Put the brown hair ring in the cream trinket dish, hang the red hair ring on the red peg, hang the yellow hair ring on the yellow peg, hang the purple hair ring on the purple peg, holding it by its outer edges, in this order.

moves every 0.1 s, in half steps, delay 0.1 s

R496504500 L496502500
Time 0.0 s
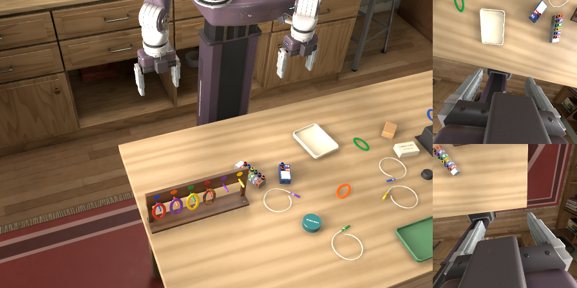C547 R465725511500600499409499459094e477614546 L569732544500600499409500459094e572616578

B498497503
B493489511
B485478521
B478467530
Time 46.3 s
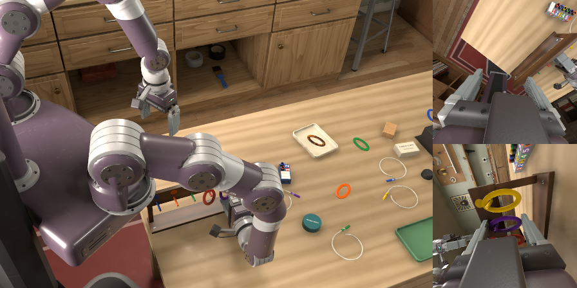C547 R516777460464510593503600491070e529704405 L469732481501600501578500438094e435615471

hold
hold
R498502501502500499514
hold
hold
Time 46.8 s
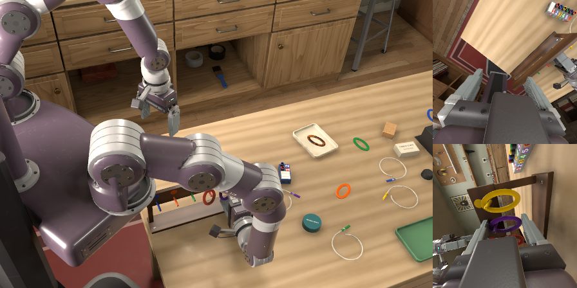C547 R516777460464509593504600491084e529705405 L469732481501600501578500438094e435615471

hold
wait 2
R501498493
R504496483
R509490470
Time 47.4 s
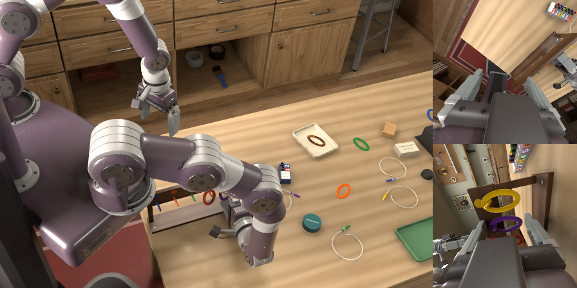C547 R516776459464509593504600491084e529704403 L469732481501600501578500438094e435615471

R514482460
R516470454
R516460454
R514456460
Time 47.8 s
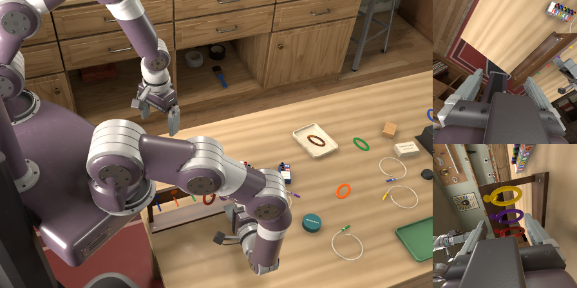C547 R519771450465510593504600491084e532698395 L469732481501600501578500438094e435615471

R510460468
R506470478
R503480486
R500490494
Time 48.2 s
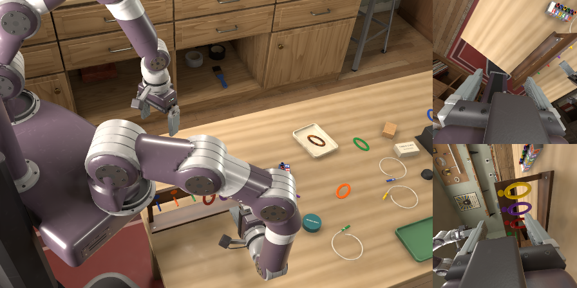C547 R522764444465510593504600491084e534691390 L469732481501600501578500438094e435615471

hold
hold
hold
hold
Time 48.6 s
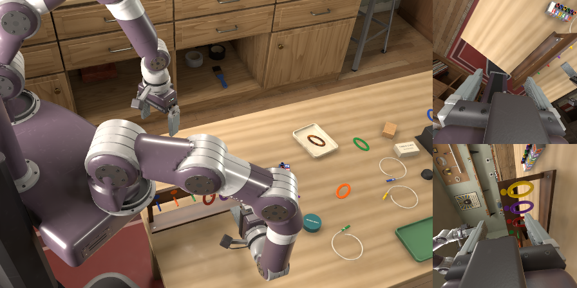C547 R522763444464509593504600491084e534691390 L469732481501600501578500438094e435615471

hold
hold
hold
hold
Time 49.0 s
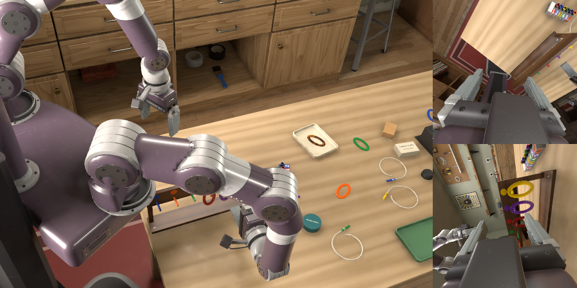C547 R522763444464509593504600491084e534691390 L469732481501600501578500438094e435615471

hold
hold
hold
hold
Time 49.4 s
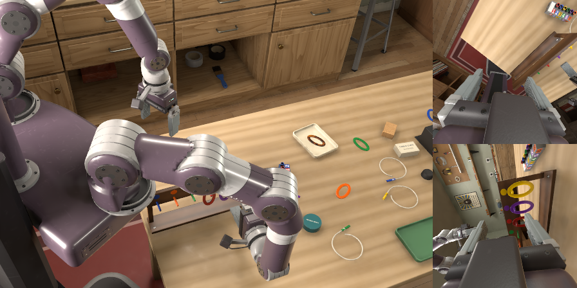C547 R522763444464509593504600491084e534691390 L469732481501600501578500438094e435615471

done
